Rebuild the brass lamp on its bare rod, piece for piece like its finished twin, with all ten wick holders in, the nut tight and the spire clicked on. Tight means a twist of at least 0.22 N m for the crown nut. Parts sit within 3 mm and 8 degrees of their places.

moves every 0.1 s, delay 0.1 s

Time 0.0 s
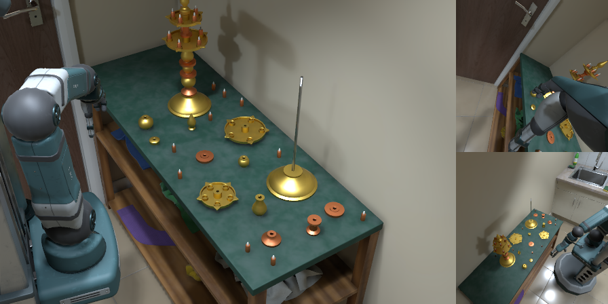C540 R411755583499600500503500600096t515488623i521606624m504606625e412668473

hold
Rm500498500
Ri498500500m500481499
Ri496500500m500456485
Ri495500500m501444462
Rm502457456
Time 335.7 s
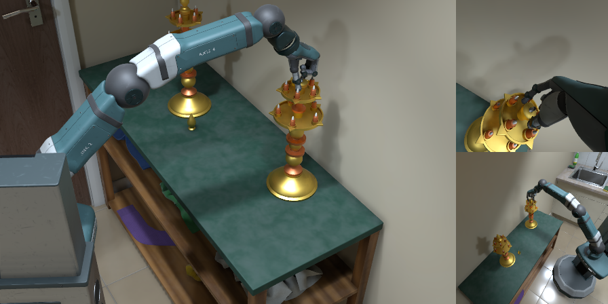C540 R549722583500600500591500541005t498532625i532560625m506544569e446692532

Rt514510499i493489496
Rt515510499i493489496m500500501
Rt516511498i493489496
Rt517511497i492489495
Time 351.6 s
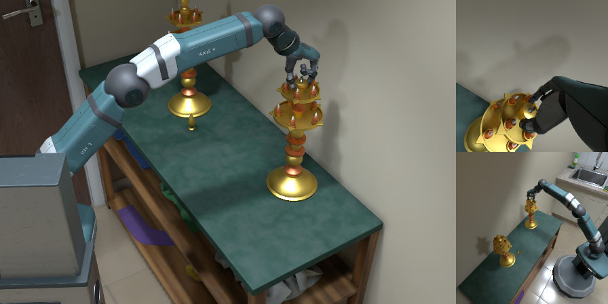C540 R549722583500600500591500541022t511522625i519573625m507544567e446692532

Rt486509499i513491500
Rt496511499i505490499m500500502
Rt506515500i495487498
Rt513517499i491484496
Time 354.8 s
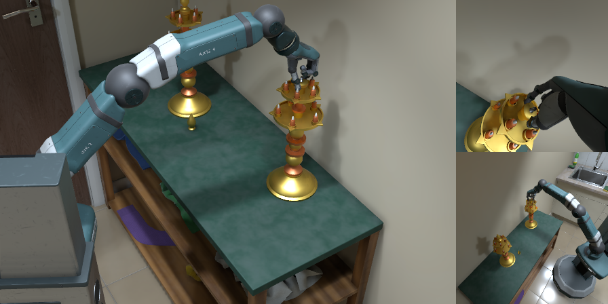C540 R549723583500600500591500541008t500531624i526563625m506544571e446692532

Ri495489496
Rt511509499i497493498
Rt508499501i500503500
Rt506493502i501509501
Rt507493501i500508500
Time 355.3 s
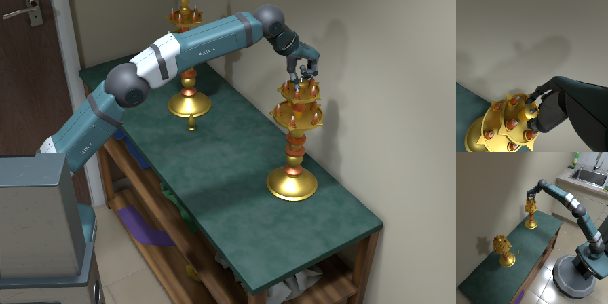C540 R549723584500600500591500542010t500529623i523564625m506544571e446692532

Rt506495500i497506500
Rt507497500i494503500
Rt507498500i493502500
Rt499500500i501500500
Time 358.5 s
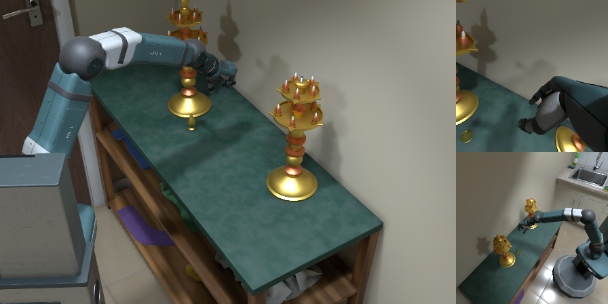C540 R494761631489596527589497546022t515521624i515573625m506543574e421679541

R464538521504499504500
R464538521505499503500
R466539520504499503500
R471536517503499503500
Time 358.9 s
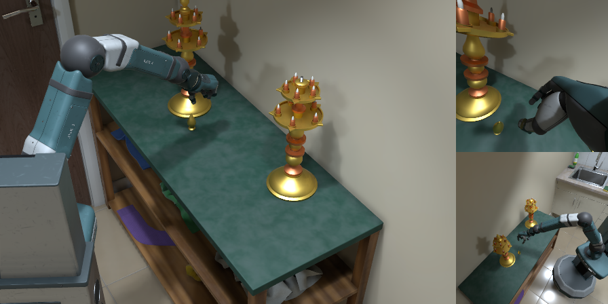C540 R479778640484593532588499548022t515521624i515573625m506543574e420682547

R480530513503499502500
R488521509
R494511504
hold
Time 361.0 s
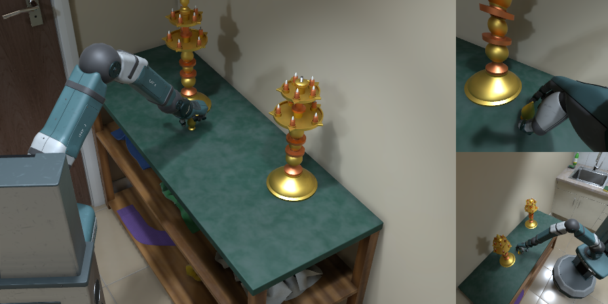C540 R472805649481591536587499549021t515521625i515573626m506543574e425696562

Rt500501499i500497499
Rt500507497i501492497m500500499
R500501500t501515495i502485495m500500497
Rt502520494i503482494
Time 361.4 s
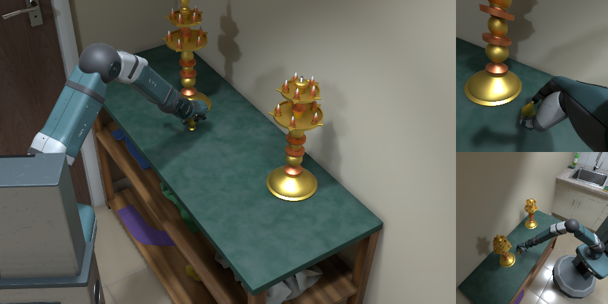C540 R472806649481591536587499549013t515526624i515566625m507543574e425696562

Ri503482494m500500497
Rt502521493i503480493m500500497
R500498500t502521493m500500497
R500493500t502522493i503479493m500500497
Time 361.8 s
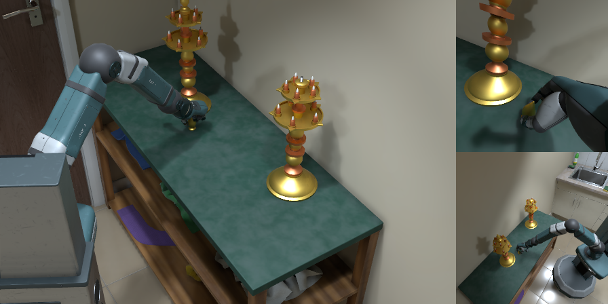C540 R472806649481591536587499549011t515528624i516565625m507544570e425696562

R501485499m500500497
R504475495500501500500m500500497
R509467491500503500500m500500497
R516461485500504500500
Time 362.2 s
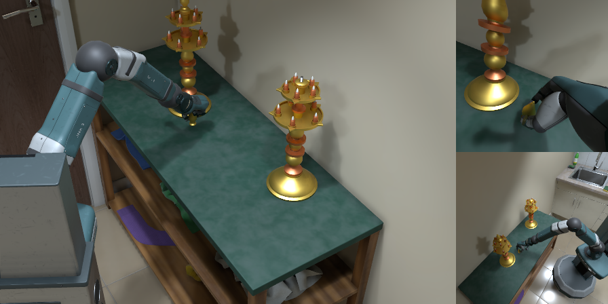C540 R473798648481591536588499548011t515528624i515565625m507544566e424693559

R522458480500505500500m500501498
R526457477500506500500
R528458475499507500500
R528460475499507500500
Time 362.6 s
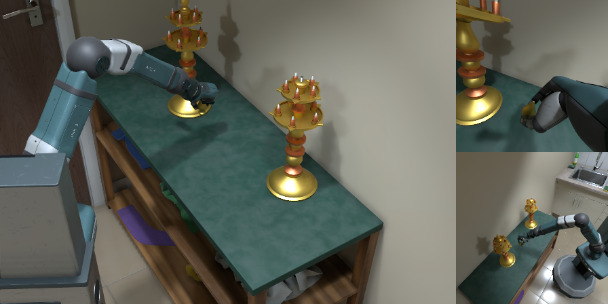C540 R482781640484591538591499541011t515528624i515565625m507545564e422684549

R529460475500507500500
R529460474500507500500
R530460474500507500500
R530461473499507500500
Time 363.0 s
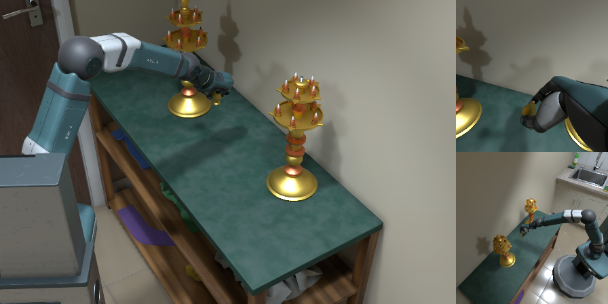C540 R494764629487591539595500531011t515528624i515565625m507545564e420679540

R530461473499507500500
R530461473500507500500
R530461473500507500500
R530461473500507500500
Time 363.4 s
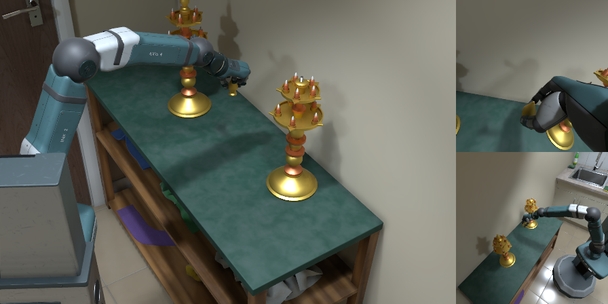C540 R506748618491591540598500521011t515528624i515565625m507545564e420676533

R530462473500507500500
R531462473500507500500
R532463473500507499500
R532463472500506499500
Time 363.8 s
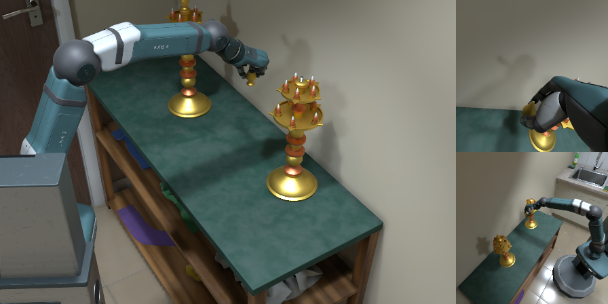C540 R519731607495591541599500511011t515528624i515565625m507545564e421675529

R532464472499507500500
R533465472500507500500
R534466472500507500500
R533468471500507500500
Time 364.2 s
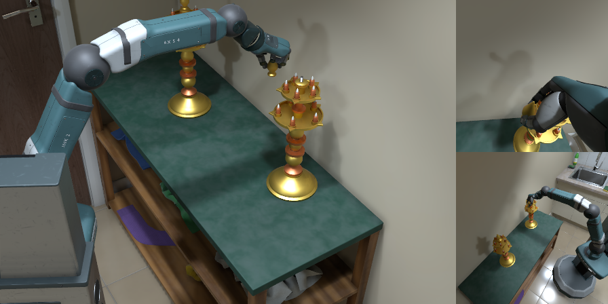C540 R533717596499591541600500501011t515528624i515565625m507545564e426677528

R532471472500506500500
R528478476500505499500
R523486480500504499500
R516496486500503500500
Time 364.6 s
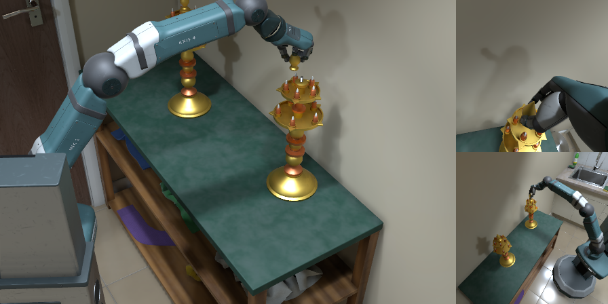C540 R544706586502591541600500493011t515528624i515565625m507545564e435682528

R510504492500502500500
R505506496
R502503498
hold
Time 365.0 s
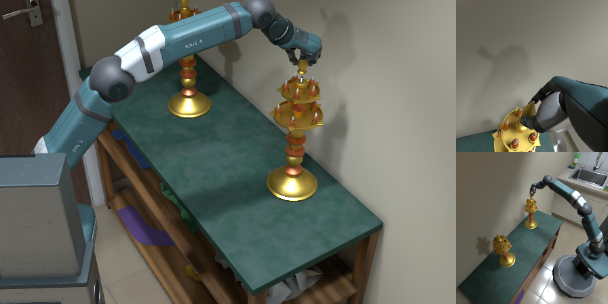C540 R549707582504591540600500490011t515528624i515565625m507545564e439685528

hold
R500500499
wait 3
R500500500
R500502501
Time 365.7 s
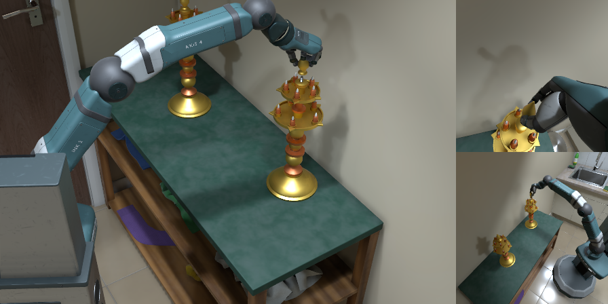C540 R549707582504591540600500490011t515528624i515565625m507545564e439684527

R499504501
R499504501
R499504501
R500504500
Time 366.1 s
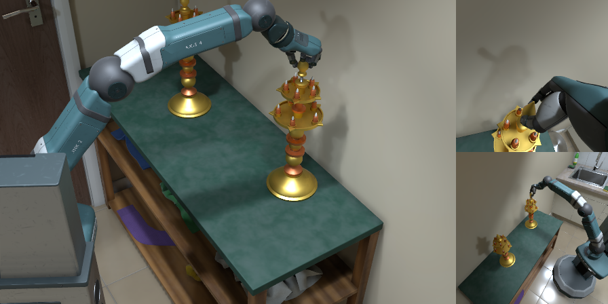C540 R549709582504591540600500490011t515528624i515565625m507545564e439684527

R500504500
R500504500
R500504500
R500504500
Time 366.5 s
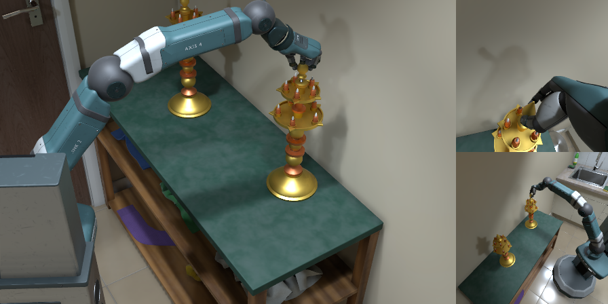C540 R549711583504591541600500490011t515528624i515565625m507545564e438684527

R500503499
hold
hold
hold
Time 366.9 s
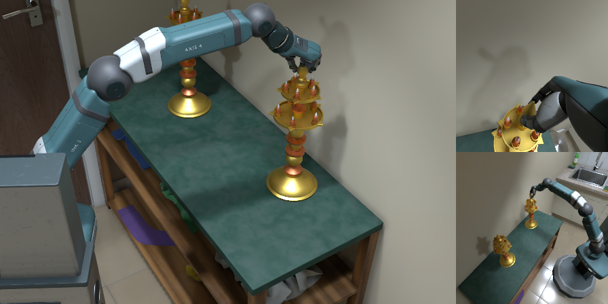C540 R549712583504591540600500490012t515528624i515565625m507545564e438684527

R499502500
R499504500
R500505500
R500505500
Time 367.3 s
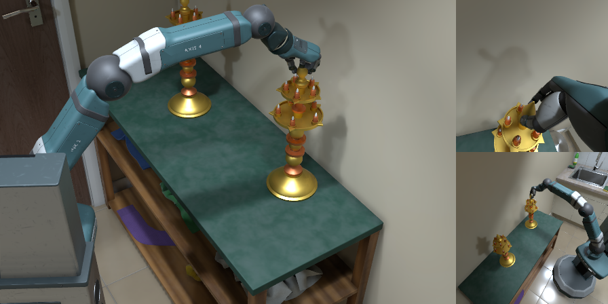C540 R549713583504591541600500490011t515528624i515565625m507545564e437683527

R500507500
R500509500
R501511500
R501512500
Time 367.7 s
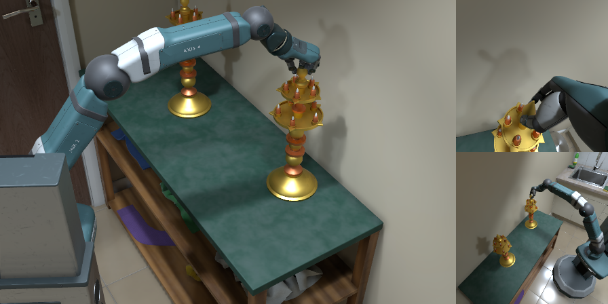C540 R549714582505591541600499490011t516529624i515565625m507545564e437683527

hold
hold
R501511500
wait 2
R501508500
R501505500
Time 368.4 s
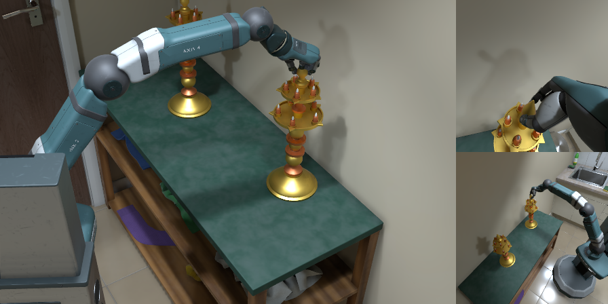C540 R549714582505591541600499490011t517529624i516566625m507545564e437683527

R501503500
R500500500
R500498500
R500497500
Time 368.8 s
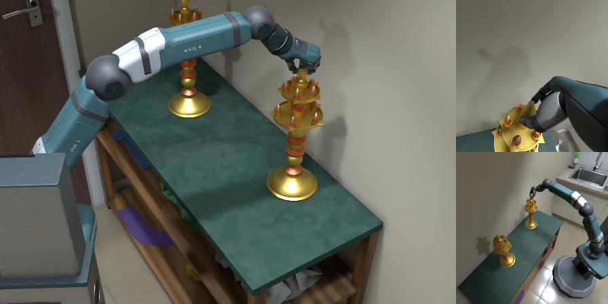C540 R549713583504591541600500490011t516528624i515565625m507545564e437683527

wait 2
Rt502517495i503483495m500500499
Rt501506499i501494499m500500499
Rt500499500i500501500m500500501
Rt500497500i500503500m500500501
Rt500496500i500505500
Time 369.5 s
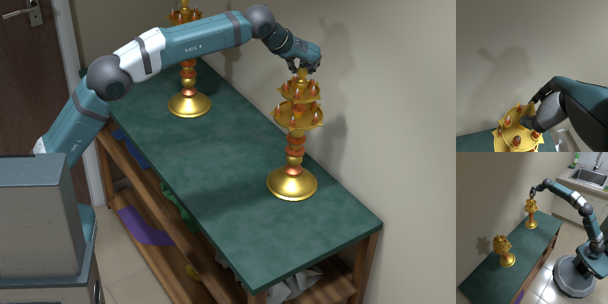C540 R549713583504591541600500490014t515526624i515567625m507545563e438683527

Rt500486500i500514500m500499505
Rt500488500m500500506
Rt500492500i500508500m500500506
R500500500m499500506
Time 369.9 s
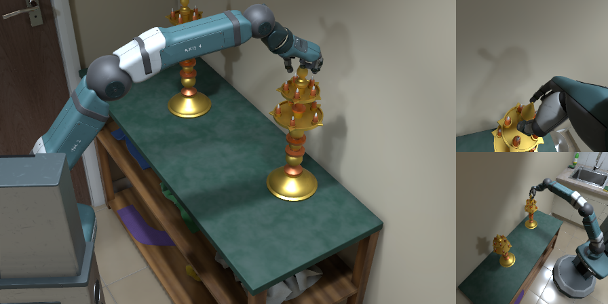C540 R549713582504591541600500490030t515516624i515578626m507544568e438683527

hold
R500498499
R499488494500501500500
R498477488500502500500m500500501
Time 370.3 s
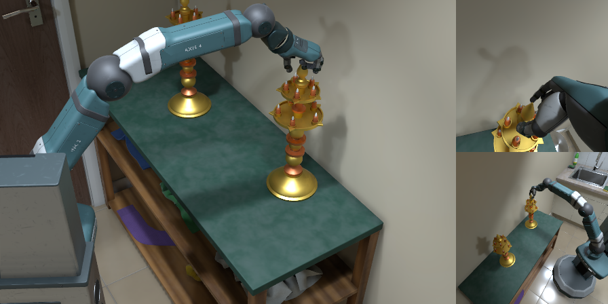C540 R549712582504591540600500490033t515514624i515580626m506544573e438683527

R494470482500502500500
R490471480500503500500
R482479481
R473489483
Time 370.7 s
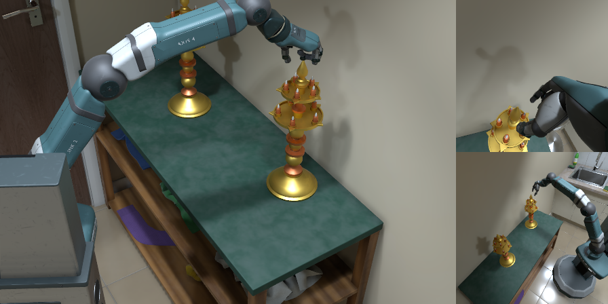C540 R546700575506591541599500487033t515514624i515580626m506544574e436681525

R463498486
R457502489500499500500
R462504493
R473503495499499501500
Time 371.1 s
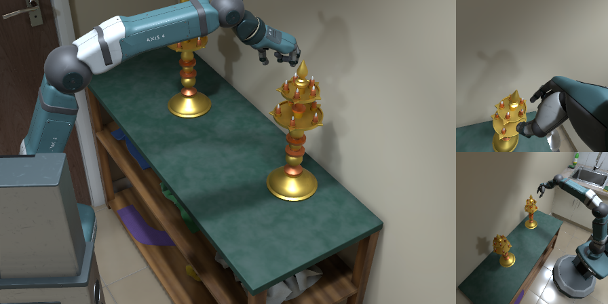C540 R530700570506591541599499487033t515514624i515580626m506544574e419672518

R487502498499499501500
hold
hold
hold
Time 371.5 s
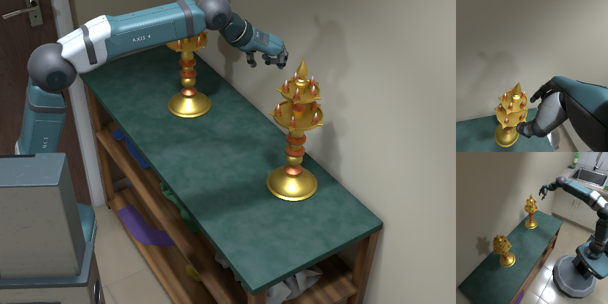C540 R525700569505591541599499488033t515514624i515580626m506544574e412670516

R500500500
hold
hold
hold
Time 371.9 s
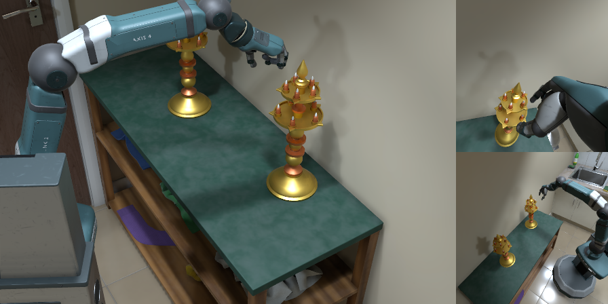C540 R525700569505591541599500488033t515514624i515580626m506544574e412670516

hold
hold
hold
hold
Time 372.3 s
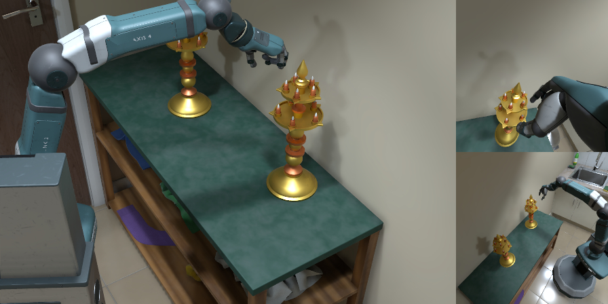C540 R525700569505591540599500488033t515514624i515580626m506544574e412670516

done
